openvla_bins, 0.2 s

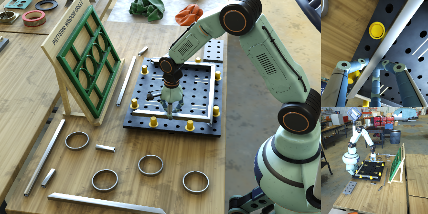R 44 27 1505, 1 77 64, 14 -64 76, 11, tips 0 -21 146, 6 8 142, -6 8 142. Base. Camera 1098, -1 -75 -67

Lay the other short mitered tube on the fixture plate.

128 131 131 128 128 128 35 128 128 128 128 128 128 128 128 128 128 128 128
